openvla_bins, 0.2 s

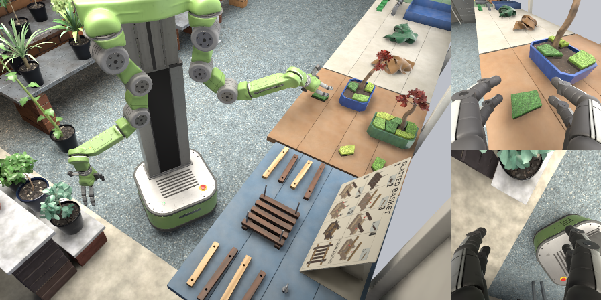R -643 200 1578, -3 68 73, 5 -73 68, 126, tips 18 -74 147, 18 74 147, -18 74 147, -18 -74 147. L 485 -322 1615, 72 2 69, 52 64 -56, 83, tips 18 49 147, 18 -49 147, -18 -49 147, -18 49 147. Base. Camera 1854, 2 -68 -73

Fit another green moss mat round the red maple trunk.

128 128 128 128 128 128 255 128 128 128 128 128 128 128 128 128 128 128 128 129 130 130 128 128 128 168 128 128 128 128 128 128 128 128 128 128 128 128 128 128 128
